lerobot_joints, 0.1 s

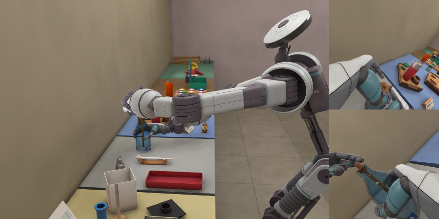R joints 90 16 -96 74 144 23 13, 865 243 100, 19 95 -23, 98 -20 0, 75, tips 24 11 153, 32 105 154, 7 107 155. L joints 111 55 -95 81 126 -37 19, 862 240 246, -12 -74 -66, -99 8 10, 33, tips 21 -21 153, 22 -95 155, 9 -54 93. Torso joints 468. Base. Camera -213 1682 848, 50 -81 -31, -85 -52 -3
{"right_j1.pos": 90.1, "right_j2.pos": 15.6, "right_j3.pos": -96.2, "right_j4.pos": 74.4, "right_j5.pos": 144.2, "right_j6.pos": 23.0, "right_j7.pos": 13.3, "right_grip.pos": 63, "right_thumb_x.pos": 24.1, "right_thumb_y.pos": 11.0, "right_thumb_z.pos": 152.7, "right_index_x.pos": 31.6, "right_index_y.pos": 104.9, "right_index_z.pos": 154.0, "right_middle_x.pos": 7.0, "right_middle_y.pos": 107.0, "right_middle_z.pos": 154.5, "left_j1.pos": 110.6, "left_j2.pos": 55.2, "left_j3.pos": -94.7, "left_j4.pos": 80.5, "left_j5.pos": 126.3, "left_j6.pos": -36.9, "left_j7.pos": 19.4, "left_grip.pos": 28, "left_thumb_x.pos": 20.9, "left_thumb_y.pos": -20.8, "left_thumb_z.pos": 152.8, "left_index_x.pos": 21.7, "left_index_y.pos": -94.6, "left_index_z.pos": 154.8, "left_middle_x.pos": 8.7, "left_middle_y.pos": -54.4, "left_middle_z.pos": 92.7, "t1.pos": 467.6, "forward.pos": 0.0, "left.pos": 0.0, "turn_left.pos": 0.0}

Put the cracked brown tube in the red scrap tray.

{"right_j1.pos": 89.3, "right_j2.pos": 15.4, "right_j3.pos": -95.8, "right_j4.pos": 73.6, "right_j5.pos": 143.6, "right_j6.pos": 22.4, "right_j7.pos": 13.9, "right_grip.pos": 50, "right_thumb_x.pos": 23.6, "right_thumb_y.pos": 50.8, "right_thumb_z.pos": 146.7, "right_index_x.pos": 29.6, "right_index_y.pos": 79.4, "right_index_z.pos": 152.1, "right_middle_x.pos": 5.9, "right_middle_y.pos": 94.3, "right_middle_z.pos": 152.8, "left_j1.pos": 110.3, "left_j2.pos": 54.9, "left_j3.pos": -94.6, "left_j4.pos": 80.2, "left_j5.pos": 126.4, "left_j6.pos": -36.8, "left_j7.pos": 19.2, "left_grip.pos": 25, "left_thumb_x.pos": 20.9, "left_thumb_y.pos": -23.8, "left_thumb_z.pos": 153.8, "left_index_x.pos": 21.6, "left_index_y.pos": -90.1, "left_index_z.pos": 154.8, "left_middle_x.pos": 8.7, "left_middle_y.pos": -54.5, "left_middle_z.pos": 92.9, "t1.pos": 466.9, "forward.pos": -0.1, "left.pos": 0.1, "turn_left.pos": 0.0}
